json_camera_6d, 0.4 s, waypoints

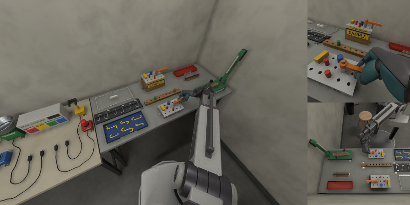R 221 -19 934, -43 70 58, -42 -72 56, 0, tips 15 36 121, 16 65 123, 7 33 70, -8 29 65, -17 31 56. Base. Camera 785, 0 -63 -78
{"arm": {"position": [0.221, -0.019, 0.934], "rotation": [-0.800, 0.006, -0.600, -0.423, -0.716, 0.556], "gripper": 0.000, "thumb": [0.015, 0.036, 0.121], "index": [0.016, 0.065, 0.123], "middle": [0.007, 0.033, 0.070], "ring": [-0.008, 0.029, 0.065], "little": [-0.017, 0.031, 0.056]}, "base": [0.000, 0.000, 0.000]}

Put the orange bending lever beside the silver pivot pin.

{"arm": {"position": [0.221, -0.019, 0.934], "rotation": [-0.800, 0.006, -0.600, -0.423, -0.716, 0.556], "gripper": 0.009, "thumb": [0.015, 0.027, 0.121], "index": [0.015, 0.072, 0.123], "middle": [0.007, 0.033, 0.074], "ring": [-0.008, 0.029, 0.069], "little": [-0.017, 0.031, 0.058]}, "base": [0.000, 0.000, 0.000]}
